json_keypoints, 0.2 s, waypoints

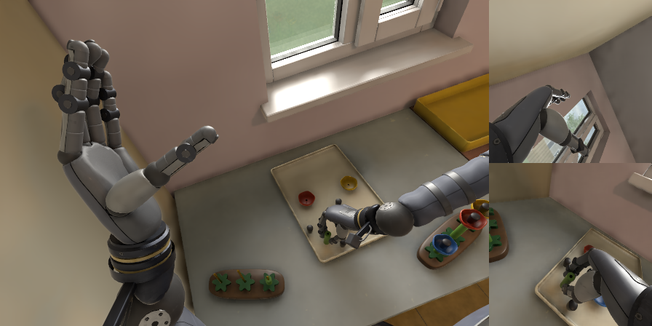R 402 -82 43, -2 29 -96, 100 7 1, 10, tips 15 31 124, 24 57 125, 6 56 125, -10 40 66, -21 39 59. L 401 171 682, 5 -80 60, -71 -45 -55, 96, tips 15 12 123, 21 -106 124, 4 -106 125, -13 -107 122, -28 -104 102. Camera 193 171 811, 59 -20 -78, -50 -85 -17
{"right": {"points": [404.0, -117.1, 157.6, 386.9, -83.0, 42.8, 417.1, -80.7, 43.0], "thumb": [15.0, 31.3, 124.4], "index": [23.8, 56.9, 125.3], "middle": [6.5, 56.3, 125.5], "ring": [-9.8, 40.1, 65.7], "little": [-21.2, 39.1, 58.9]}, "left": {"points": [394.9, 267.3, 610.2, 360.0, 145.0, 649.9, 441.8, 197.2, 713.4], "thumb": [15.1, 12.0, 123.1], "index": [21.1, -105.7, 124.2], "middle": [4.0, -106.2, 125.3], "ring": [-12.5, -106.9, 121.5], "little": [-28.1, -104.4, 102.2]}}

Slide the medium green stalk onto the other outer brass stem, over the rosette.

{"right": {"points": [404.1, -117.1, 158.5, 392.1, -82.6, 43.7, 412.1, -81.1, 43.8], "thumb": [16.0, 41.3, 122.4], "index": [22.8, 53.9, 124.3], "middle": [6.5, 51.3, 123.5], "ring": [-9.8, 40.1, 63.2], "little": [-20.2, 39.1, 55.9]}, "left": {"points": [394.7, 267.4, 610.2, 360.1, 145.0, 650.0, 441.8, 197.4, 713.4]}}
